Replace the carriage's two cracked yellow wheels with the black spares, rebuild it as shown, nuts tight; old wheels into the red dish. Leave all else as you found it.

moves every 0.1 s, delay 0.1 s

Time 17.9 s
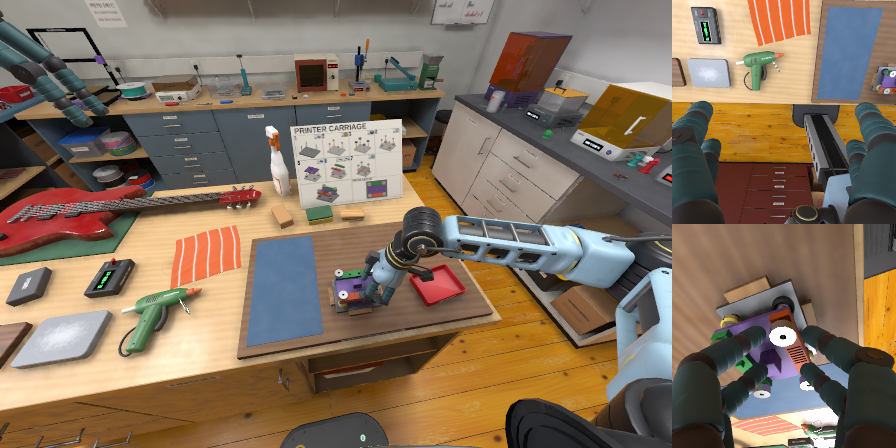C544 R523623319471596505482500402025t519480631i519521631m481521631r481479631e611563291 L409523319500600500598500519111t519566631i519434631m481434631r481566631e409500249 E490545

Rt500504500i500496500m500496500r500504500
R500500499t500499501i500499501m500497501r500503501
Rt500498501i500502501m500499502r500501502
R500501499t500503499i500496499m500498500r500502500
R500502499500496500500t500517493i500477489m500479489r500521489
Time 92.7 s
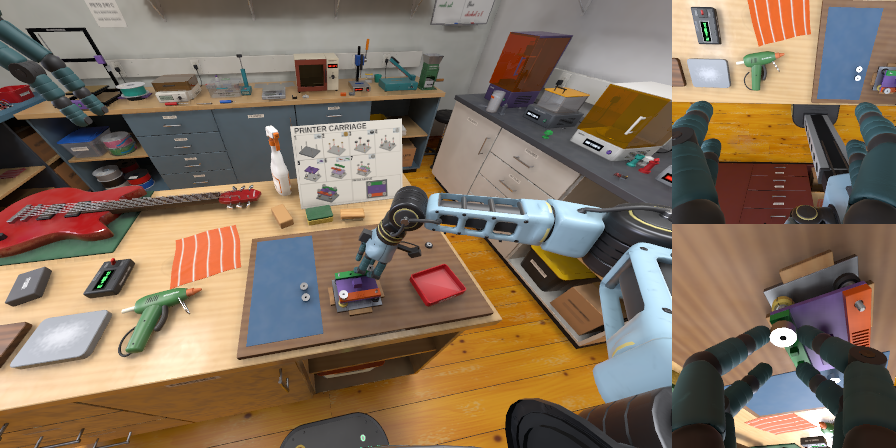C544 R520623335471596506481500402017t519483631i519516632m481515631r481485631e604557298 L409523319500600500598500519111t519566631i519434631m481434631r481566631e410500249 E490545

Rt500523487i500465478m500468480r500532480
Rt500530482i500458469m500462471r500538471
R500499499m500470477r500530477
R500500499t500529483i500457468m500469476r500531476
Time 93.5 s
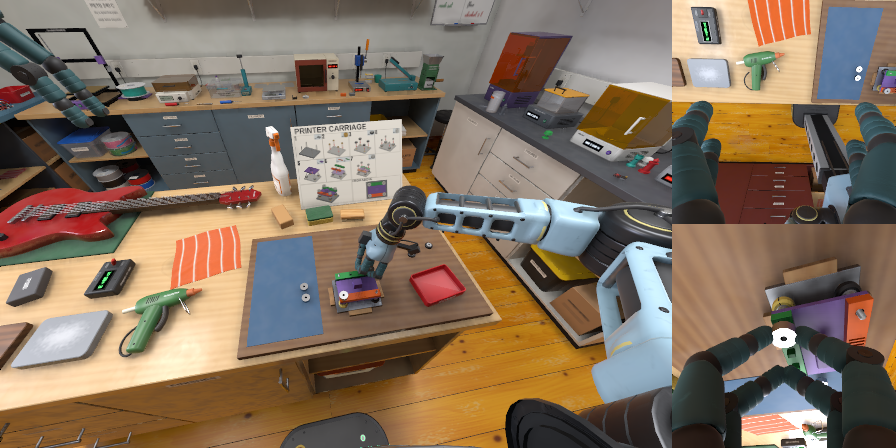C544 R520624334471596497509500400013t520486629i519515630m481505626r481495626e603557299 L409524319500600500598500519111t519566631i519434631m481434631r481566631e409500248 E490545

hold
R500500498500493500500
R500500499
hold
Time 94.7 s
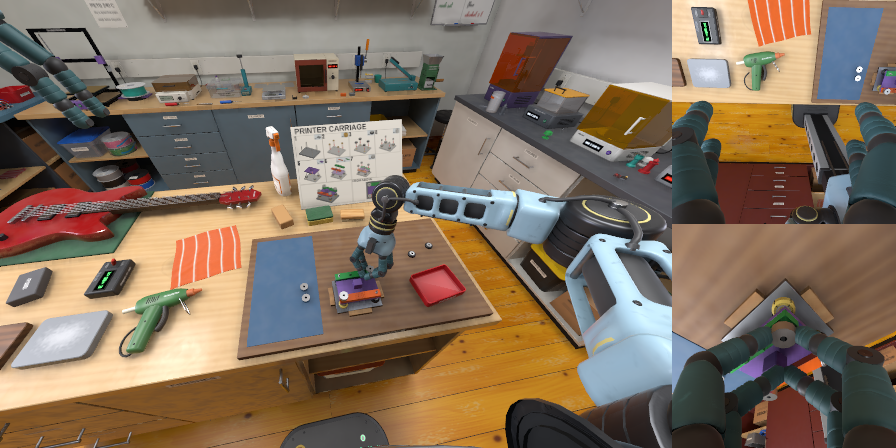C544 R523623330491596473594500466014t519485630i519515630m481505627r481495627e592557305 L409523319500600500598500519111t519566631i519434631m481434631r481566631e409500248 E490545

R508499498500428500500i501477489m500489494r500511494
R508499500499428500500t500513495i501478490m500489495r500511495
R508499502499428500500i501478490m500490495r500510495
R507499503500429500500i501478490
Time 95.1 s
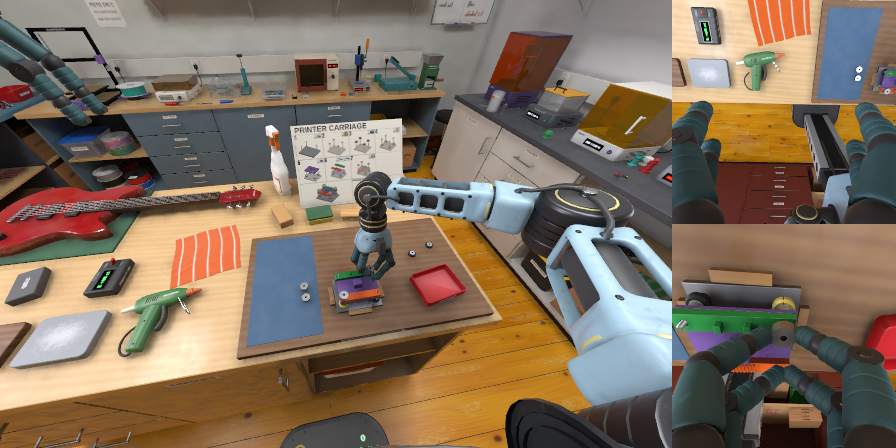C544 R526623330513596474589500545014t519485630i519515630m481506627r481494627e585556309 L409523319500600500598500519111t519566631i519434631m481434631r481566631e410499248 E490545

R506499504500429500500i501479490
R505500505500428500500i501479490e490491504
R503499506500428500500i501479490
R502499507500428500500
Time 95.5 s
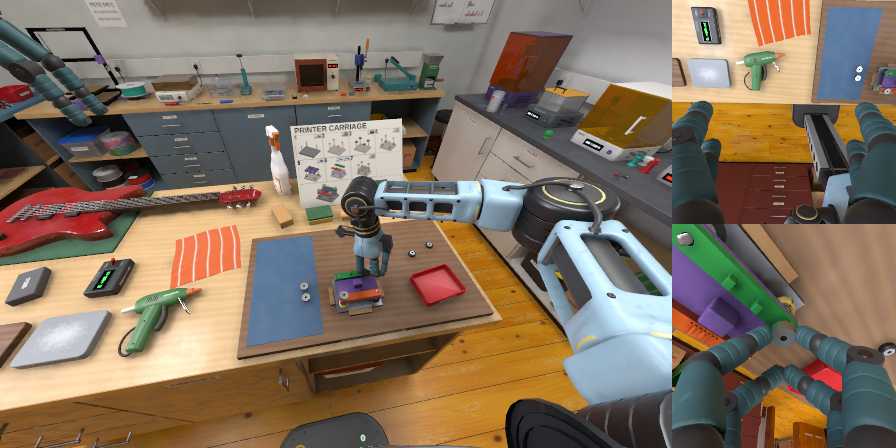C544 R528623332527596489538500592015t519485630i519515630m481506627r481494627e583555310 L409523319500600500598500519111t519566631i519434631m481434631r481566631e410500248 E490545

R500499507500429500500
R499499507500429499500
R497499506500429499500
R496500505500429500500
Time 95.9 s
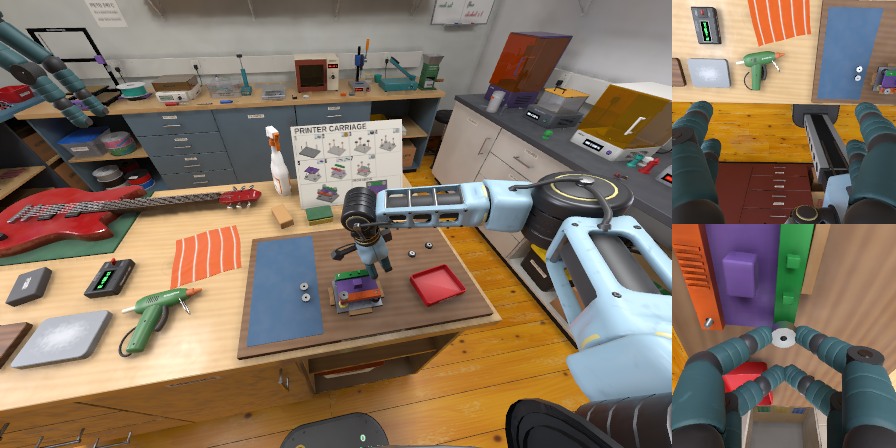C544 R528623336527596512460500591015t519485630i519515630m481506627r481494627e584552309 L409523319500600500598500519111t519566631i519434631m481434631r481566631e409500248 E490545

R495499504500432500500
R496499502500451500500
R498499501500472500500
hold
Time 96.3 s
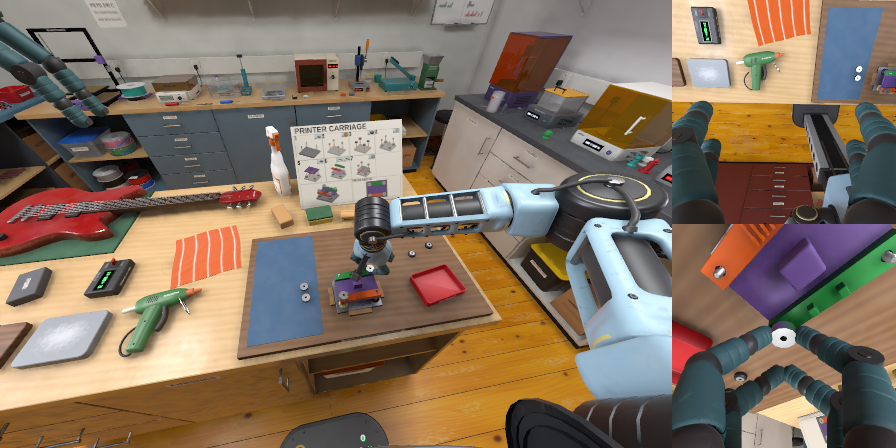C544 R526623338512596526410500543015t519485630i519515631m481506627r481494627e591550306 L409523319500600500598500519111t519566631i519434631m481434631r481566631e409500248 E490545

hold
Ri501479490m500491495r500509495
Ri501479490
R501499499500502500500t500506498i501489496m500495498r500505498
R501499499500503500500t499500500i500499500m500499500r500501500
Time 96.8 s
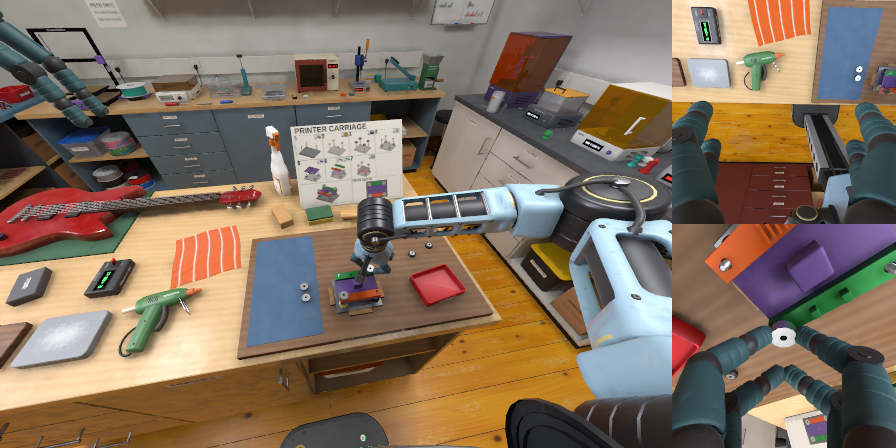C544 R526623338511596527408500540015t519485630i519515631m481506627r481494627e592550306 L409523319500600500598500519111t519566631i519434631m481434631r481566631e409500249 E490545

R502497498500516500500t500498500i500502500m500502500r500498500
R504496496500537500500t500496500i500504500m500504500r500496500
R505495494500556500500t500494500i500505500m500509501r500491501e480500509
R505495493500568499500t500494500m500511502r500489502
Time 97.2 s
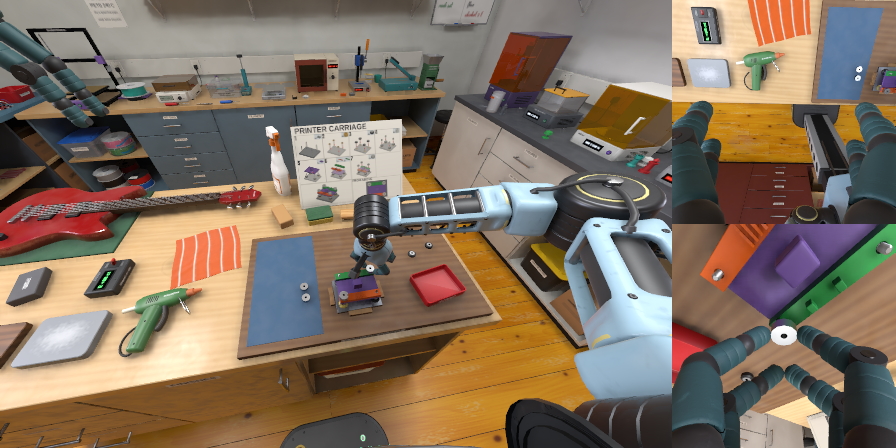C544 R527622337519596521427500568024t519480630i519520631m481510628r481490628e588551308 L409523319500600500598500519111t519566631i519434631m481434631r481566631e409500249 E490545

R504496492500572499500t500498501m500510503r500490503
R502497491500573499500m500508502r500492502
R501499490501573500500i500501500
R500499491501573500500
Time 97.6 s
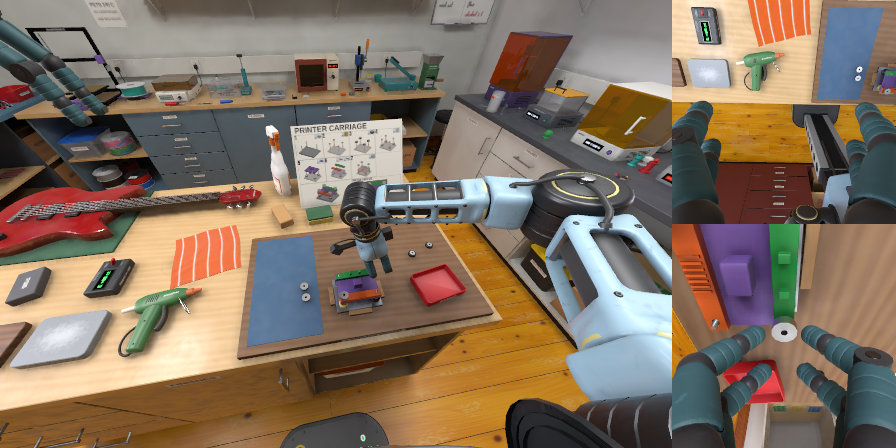C544 R528621334529596502490501599028t519478631i519522631m481520630r481480630e584551309 L409523319500600500598500519111t519566631i519434631m481434631r481566631e410499248 E490545

R498500491500573500500
R496499492500573500500
R495500493500573500500e507506497
R494499494500573499500e512503495
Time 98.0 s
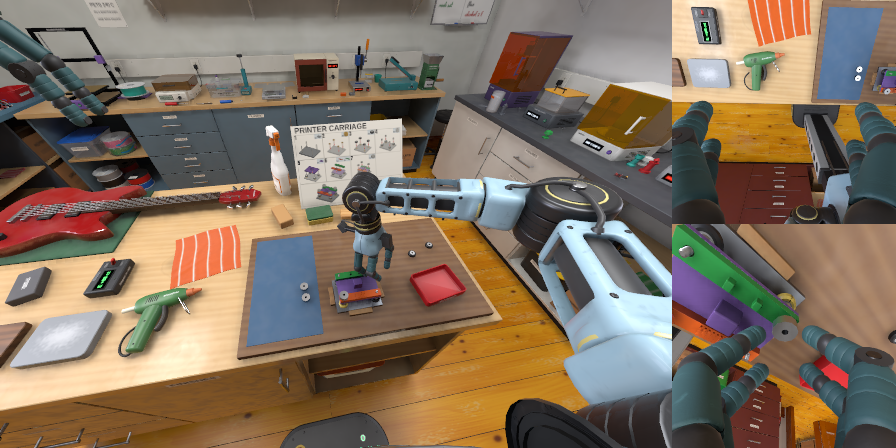C544 R527621331521596481567500575029t519478631i519523631m481522631r481478631e583555310 L409523319500600500598500519111t519566631i519434631m481434631r481566631e410500248 E490545

R494499496500573500500e516504493
R493499497500573500500e520502491
R493499499500573500500
R493500501500573500500
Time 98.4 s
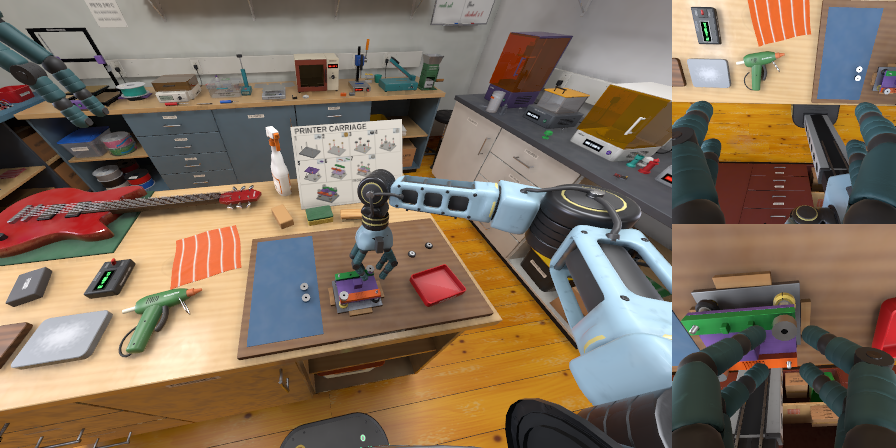C544 R524621330501596471600500501029t519478631i519523631m481522631r481478631e588556308 L409523319500600500598500519111t519566631i519434631m481434631r481566631e409499248 E490545

R493499503500573501500
R494499504500573501500
R495499504499574501500
R496499505499574501500
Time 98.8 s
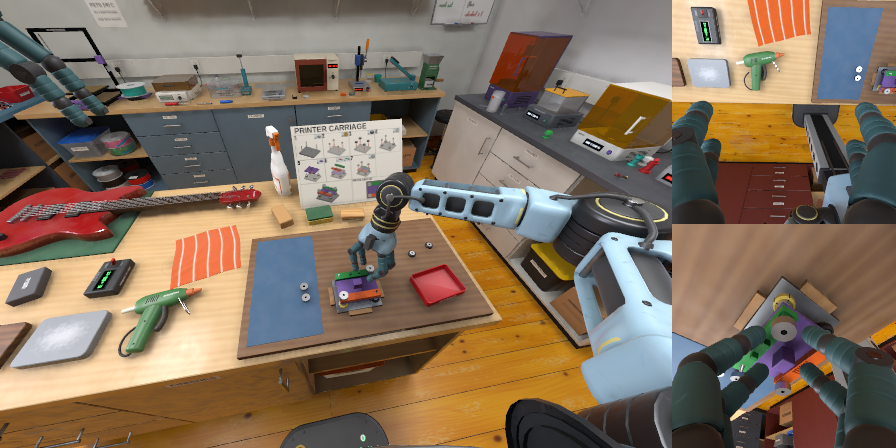C544 R521621332478596483560500420029t519478631i519523631m481522631r481478631e599556302 L409523319500600500598500519111t519566631i519434631m481434631r481566631e409500248 E490545

R498499506500573501500e516496488
R499499507500573501500e512493491
R500499507500573501500e508494494
R502499507500573501500
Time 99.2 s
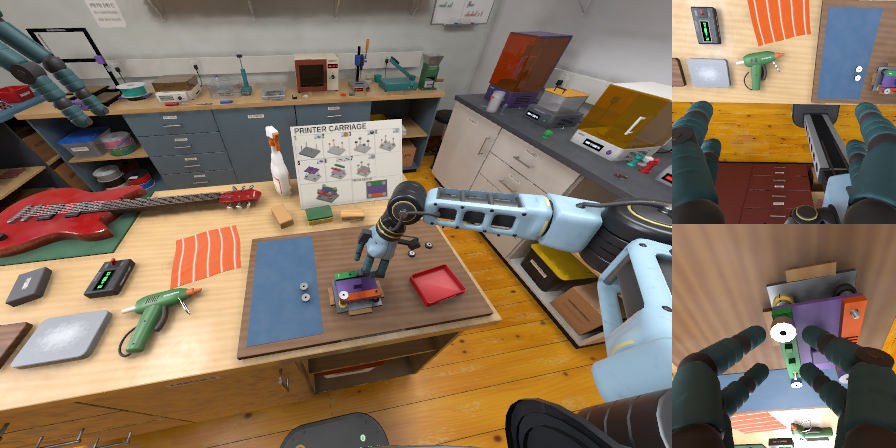C544 R520621334472596503492501400029t519478631i519523631m481522631r481478631e603555299 L409523319500600500598500519111t519566631i519434631m481434631r481566631e409499249 E490545

R504500505500573501500
R505502505501574501500
R505502503501562501500
R503501502501539501500
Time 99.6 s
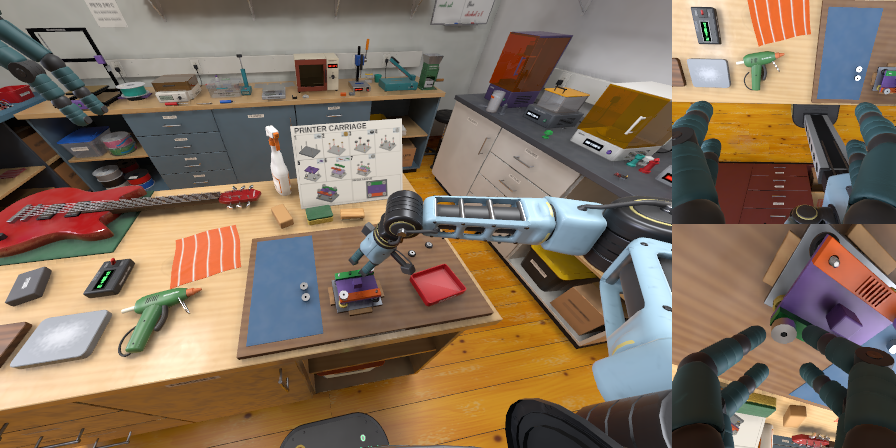C544 R522621337484596524417500445029t519478631i519523631m481522631r481478631e602555300 L409523319500600500598500519111t519566631i519434631m481434631r481566631e410500249 E490545

hold
R501500500500507500500
hold
hold
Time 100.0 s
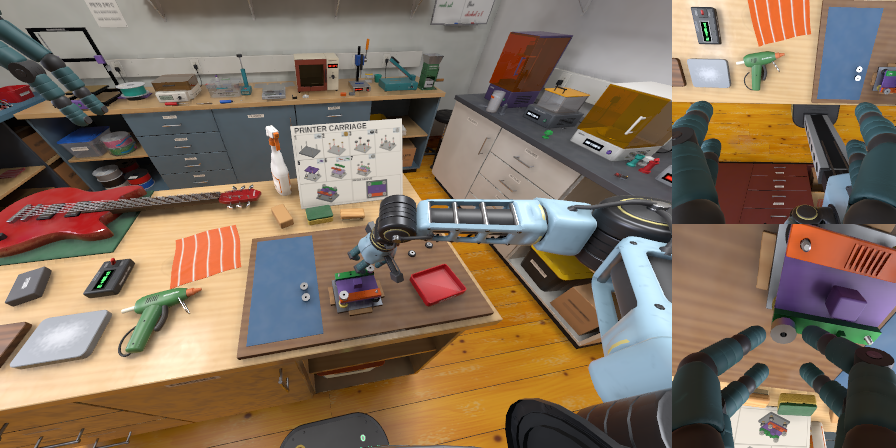C544 R523622338488596527409500459029t519478631i519523631m481522631r481478631e601555300 L409523319500600500598500519111t519566631i519434631m481434631r481566631e410499249 E490545

hold
R500501499500502500500t500506500i500495500m500496501r500504501
R500503499500503500500
R501503499500503500500t500506500i500495500m500496500r500504500
Ri500495500m500494500r500506500
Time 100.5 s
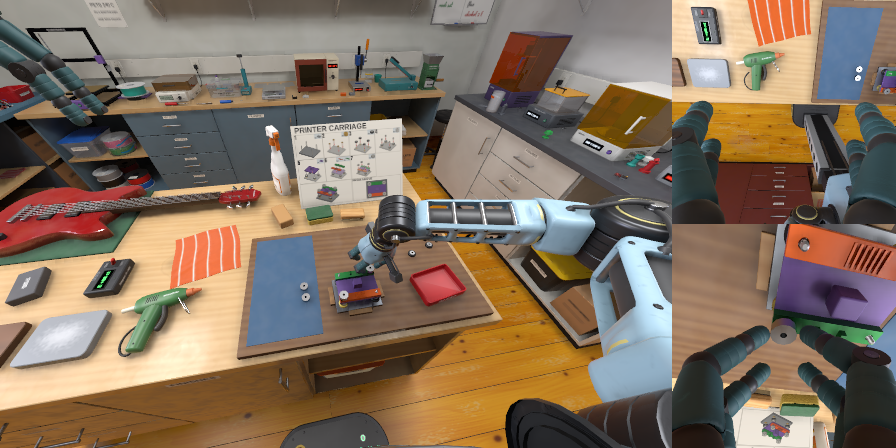C544 R523622338489596527408500462020t519483631i519519631m481519631r481481631e601556301 L409523319500600500598500519111t519566631i519434631m481434631r481566631e410499249 E490545

Rt500501500i500497500m500497500r500503500
R500499499500496500500t500506497i500492497m500492497r500508497
R498500497500476500500t500511495i500484493m500486493r500514493e503498497
R496500496500453500500t500515494i500479490m500482491r500518491
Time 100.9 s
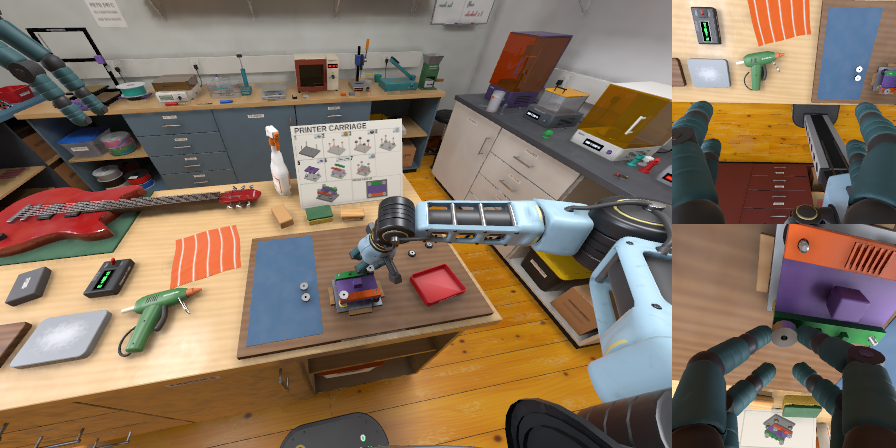C544 R523623338489596527408500462017t519484631i519517631m481514631r481486631e601556301 L409523319500600500598500519111t519566631i519434631m481434631r481566631e410499249 E490545

R495500494500436500500i500480491
R495499492500429500500i500480491m500490496r500510496
R496499492500426501500
R498499491500425501500e495501504
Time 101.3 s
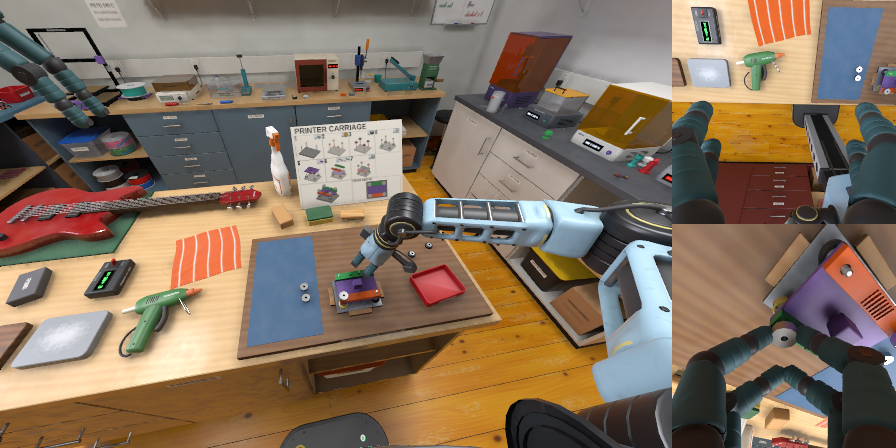C544 R521623336476596515446500416015t519485631i519516631m481506627r481494627e603556298 L409523319500600500598500519111t519566631i519434631m481434631r481566631e409500248 E490545

R499499491500424501500e490501508
R501499491500424501500e484502512
R503499491500424501500e479502515
R505499492500424501500e478501515
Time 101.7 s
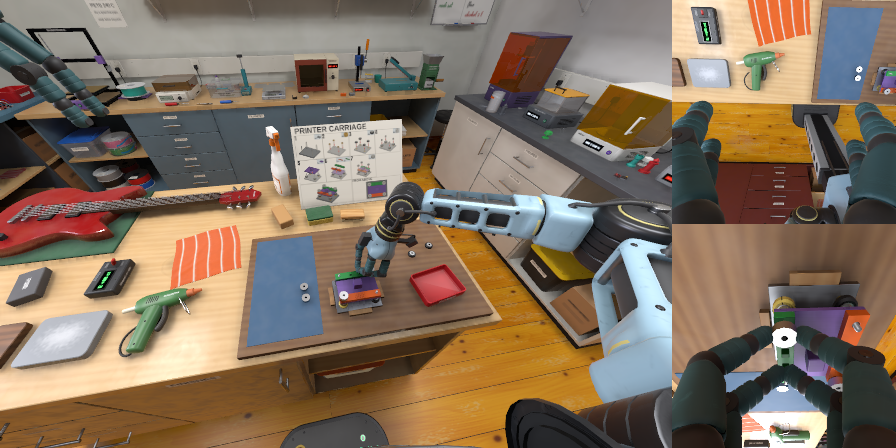C544 R521623333474596489538499407015t519485631i519516631m481506627r481494627e599556301 L409523319500600500598500519111t519566631i519434631m481434631r481566631e409500248 E490545

R506499493500424501500
R507499494500424501500
R508499496500424501500
R509500498500424500500
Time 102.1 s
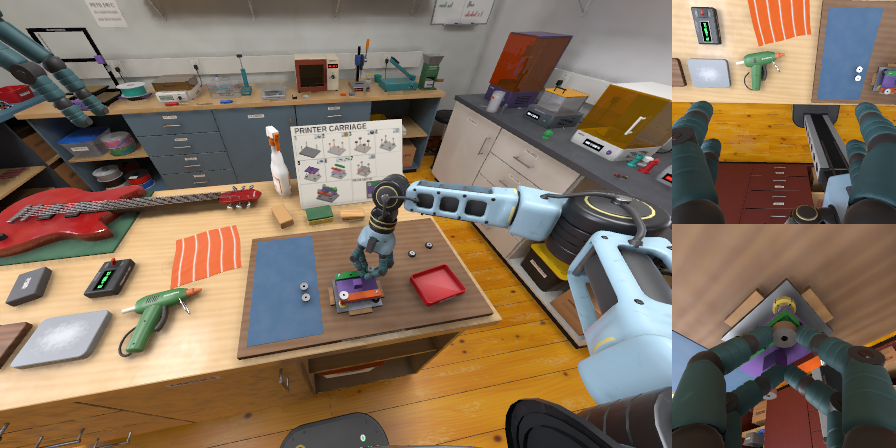C544 R523623330488596474591500458015t519485631i519516631m481506627r481494627e594556305 L409523319500600500598500519111t519566631i519434631m481434631r481566631e410500248 E490545

R509499500500424500500
R508499502500425500500e478493510
R508499503500425499500
R507499505500425499500
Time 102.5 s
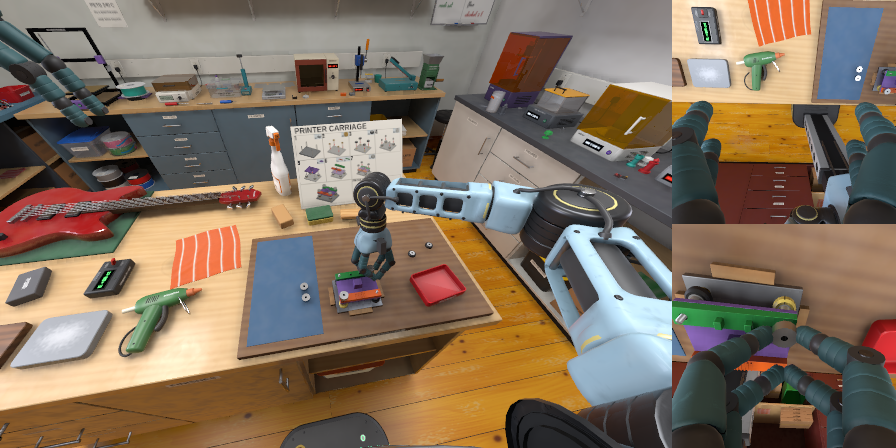C544 R526623330512596474591500542015t519485631i519516631m481506627r481494627e586556309 L409523319500600500598500519111t519566631i519434631m481434631r481566631e410500249 E490545

R505499506500424499500
R504499507500424500500
R502499508500424500500
R500499508500425500500
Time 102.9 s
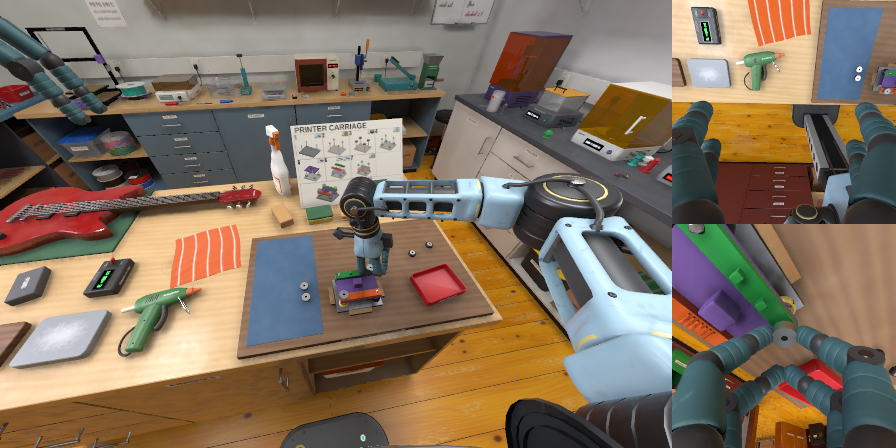C544 R528622333529596495517500598015t519485631i519516631m481506627r481494627e583552310 L409523319500600500598500519111t519566631i519434631m481434631r481566631e410499249 E490545

R498499507500425499500e510489496
R497500506500425499500
R495499505500424500500
R494499504500428500500
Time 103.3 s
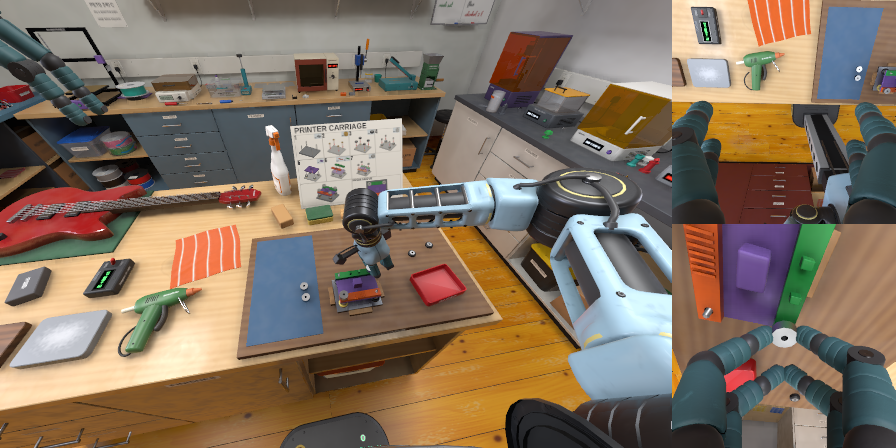C544 R528623336525596516446500584015t519485631i519516631m481506627r481494627e586550309 L409523319500600500598500519111t519566631i519434631m481434631r481566631e410499249 E490545

R496499502500448500500
hold
hold
hold
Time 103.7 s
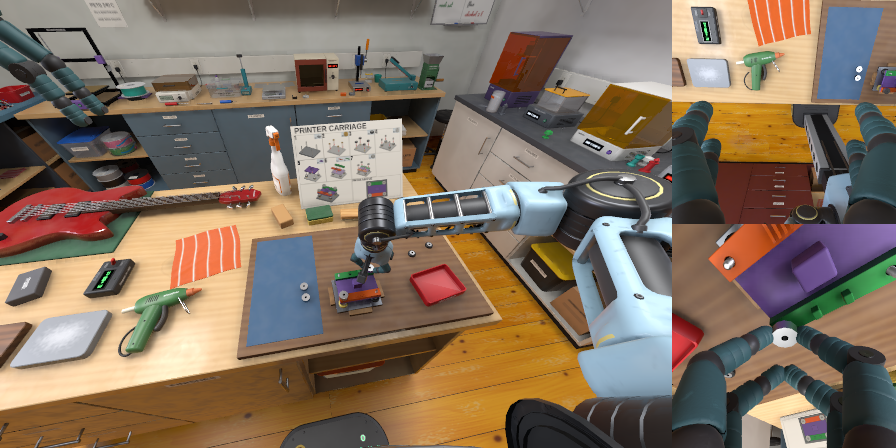C544 R526623338510596528406500534015t519485631i519516631m481506627r481494627e592549306 L409523319500600500598500519111t519566631i519434631m481434631r481566631e410500249 E490545

R500499499500499500500
Ri500479490
hold
R500499499500501500500t500507498i500489496m500495498r500505498
R501499499500503500500t500501500i500500501m500501500r500501500
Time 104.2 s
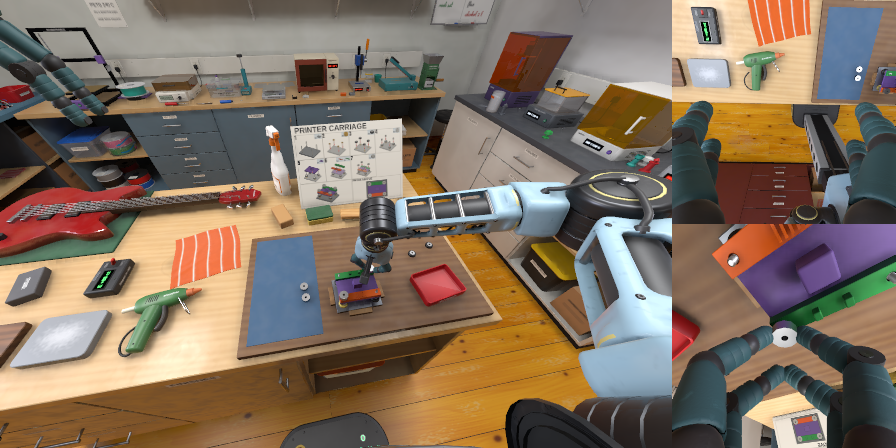C544 R526623338509596528405500532015t519485631i519516631m481506627r481494627e592549306 L409523319500600500598500519111t519566631i519434631m481434631r481566631e410500248 E490545

R502497498500516500500t500498500i500502500m500502500r500498500
R503496497500538500500t500496500i500504500m500504500r500496500
R504495495500557500500t500493500i500506499m500509501r500490501
R505496493500567500500m500511502r500488502
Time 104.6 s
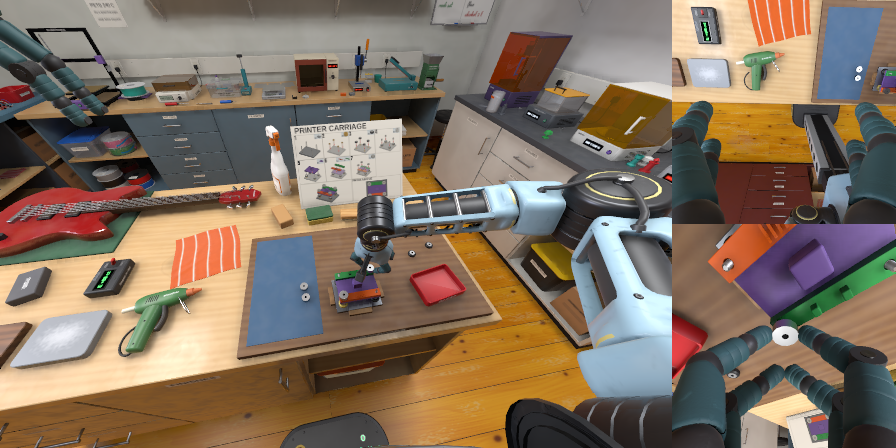C544 R526622337515596525416500554022t519482631i519520631m481509628r481491628e589550307 L409523319500600500598500519111t519566631i519434631m481434631r481566631e409500249 E490545

R504496492500571500500t500497500i500502500m500510502r500490502e479504509
R503498491500573499500m500507502r500493502e483504507
R502499491500574499500m500505501
R500499490500574499500m500503501r500497501
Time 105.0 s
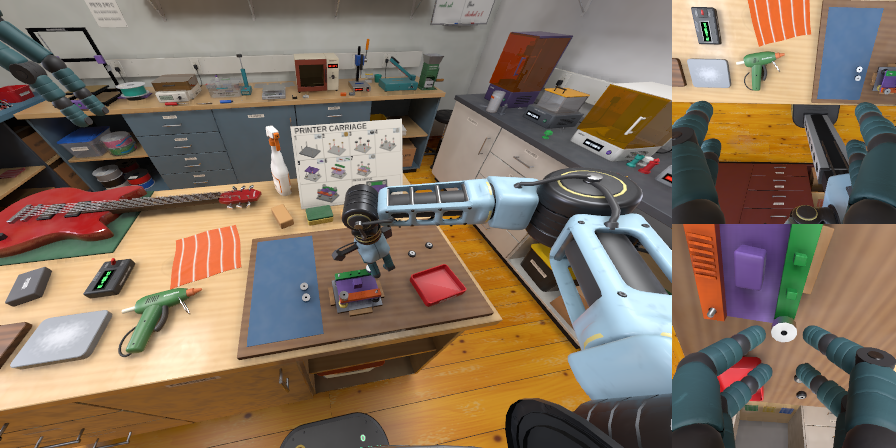C544 R528621335527596508471500596029t519478631i519523631m481519630r481481630e584551309 L409523319500600500598500519111t519566631i519434631m481434631r481566631e410500248 E490545

R499499491500574500500
R497500491500573500500
R496499493500573500500
R495500494500573499500
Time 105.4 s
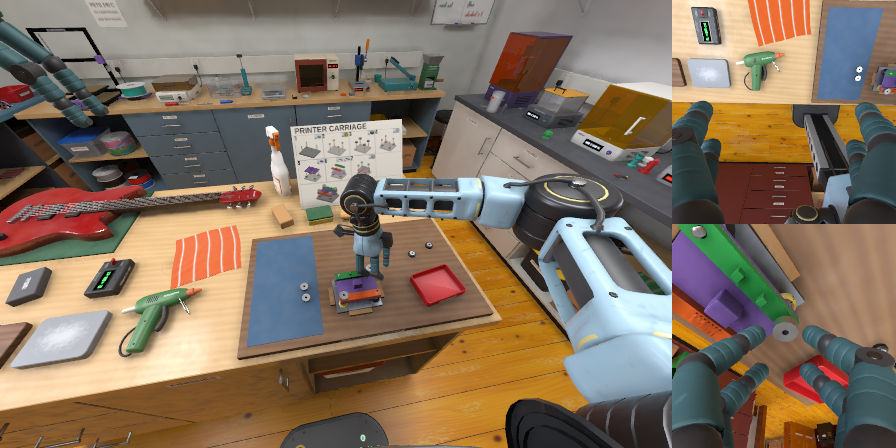C544 R527621331523596482560500580029t519478631i519523631m481522631r481478631e584555310 L409523319500600500598500519111t519566631i519434631m481434631r481566631e410500248 E490545

R494499496500574499500e513503495
R493500497500574500500
R492499498500574500500
R492499500500574500500
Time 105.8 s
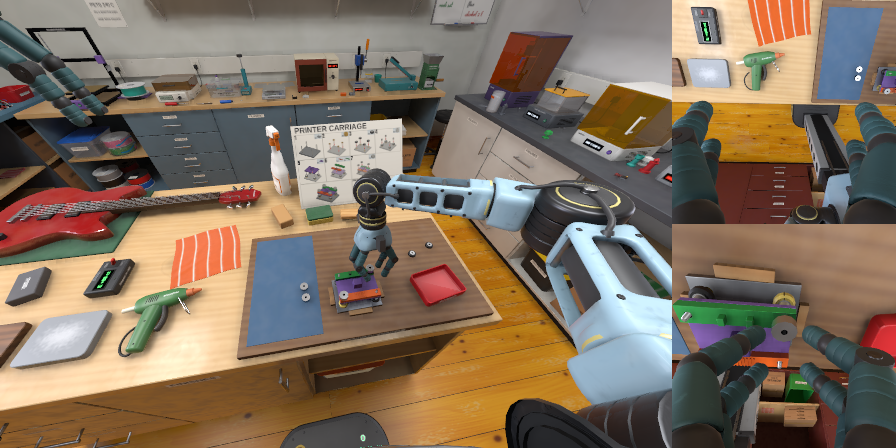C544 R525621330506596472598500519029t519478631i519523631m481522631r481478631e587555308 L409523319500600500598500519111t519566631i519434631m481434631r481566631e410499248 E490545

R493499501500574500500
R494499503500574500500
R495499505500574501500e525497484
R496499506500573501500e522496485
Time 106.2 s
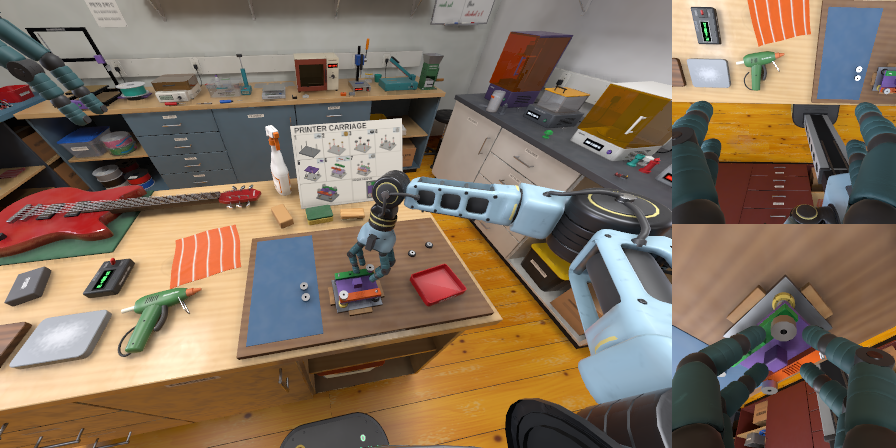C544 R522621331483596477580500440029t519478631i519523631m481522631r481478631e596555304 L409523319500600500598500519111t519566631i519434631m481434631r481566631e410499249 E490545

R497499506500573501500e518495487
R498499507500573501500e513496490
R500499507500574501500e509496493
R502499506500574501500e503496497
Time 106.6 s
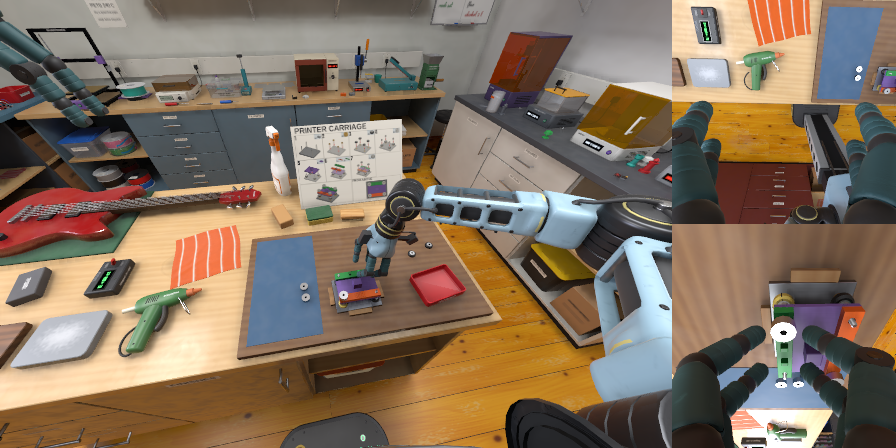C544 R520621334472596498509500400029t519478631i519523631m481522631r481478631e602555299 L409523319500600500598500519111t519566631i519434631m481434631r481566631e409500249 E490545

R503500506500574501500
R505502505500574501500
R504503504501562501500
R503502502501540501500
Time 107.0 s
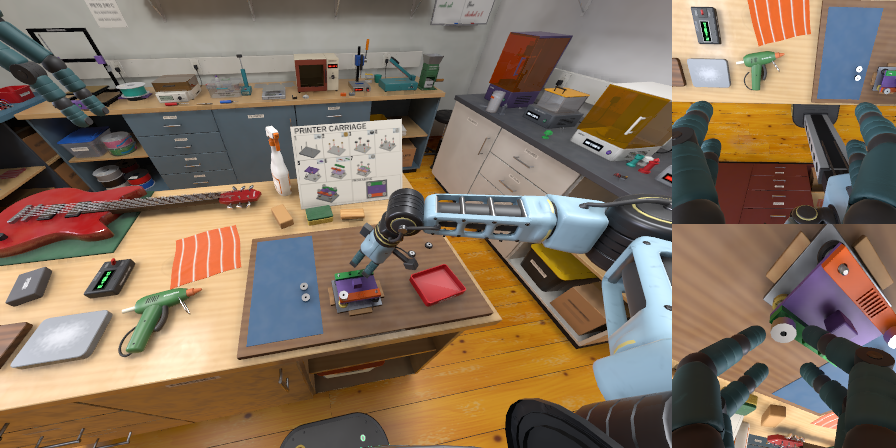C544 R521621337479596519432500427029t519478631i519523631m481522631r481478631e603554299 L409523319500600500598500519111t519566631i519434631m481434631r481566631e409500249 E490545

hold
hold
hold
hold
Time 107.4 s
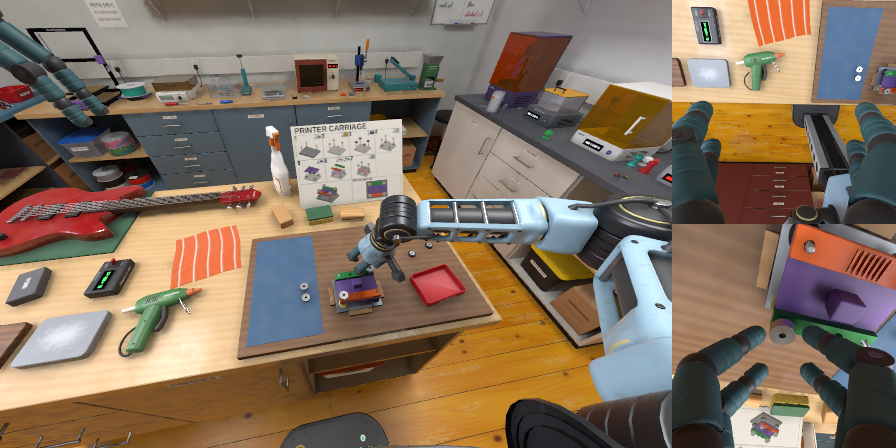C544 R522622337487596526411500454029t519478631i519523631m481522631r481478631e601555300 L409523319500600500598500519111t519566631i519434631m481434631r481566631e410500249 E490545

hold
R501501500500502500500t500505500i500495500m500495500r500505500
R501501501500504500500
R501501500t500505500i500495500m500495500r500505500
Rt500505500i500495500m500495500r500505500
